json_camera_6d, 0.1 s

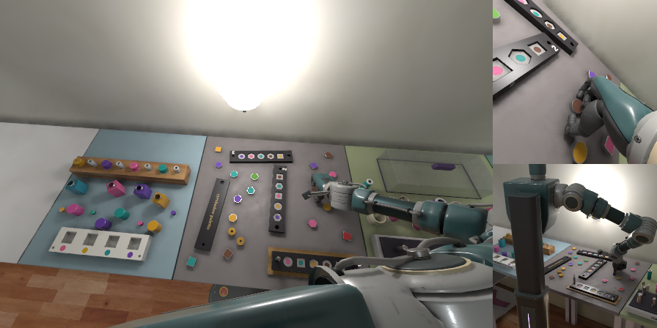R 272 111 816, 0 53 85, -1 -85 53, 22, tips 17 21 107, 17 73 108, 6 44 74, -10 40 66, -21 39 60. Base. Camera 753, 0 -52 -85
{"arm": {"position": [0.272, 0.111, 0.816], "rotation": [-1.000, 0.013, -0.005, -0.014, -0.846, 0.533], "gripper": 0.022, "thumb": [0.017, 0.021, 0.107], "index": [0.017, 0.073, 0.108], "middle": [0.006, 0.044, 0.074], "ring": [-0.010, 0.040, 0.066], "little": [-0.021, 0.039, 0.060]}, "base": [0.000, 0.000, 0.000]}

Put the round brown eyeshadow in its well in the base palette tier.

{"arm": {"position": [0.273, 0.115, 0.821], "rotation": [-1.000, 0.013, -0.004, -0.013, -0.846, 0.533], "gripper": 0.022, "thumb": [0.017, 0.021, 0.107], "index": [0.017, 0.073, 0.108], "middle": [0.006, 0.044, 0.074], "ring": [-0.009, 0.040, 0.066], "little": [-0.021, 0.039, 0.060]}, "base": [0.000, 0.000, 0.000]}
